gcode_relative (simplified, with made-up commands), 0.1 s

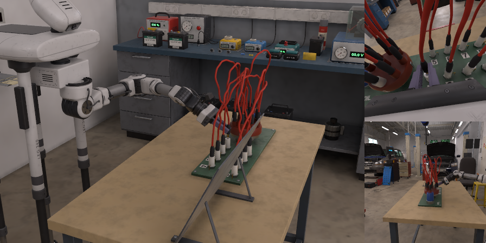R 840 178 922, 86 0 -51, -1 -100 -1, 15. Base. Camera 1331 -1377 1566, -38 86 -35, 91 41 0

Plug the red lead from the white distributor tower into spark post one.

G91 G1 X0.0 Y0.2 Z-3.2 A0.0 B0.0 C0.0 S0.0
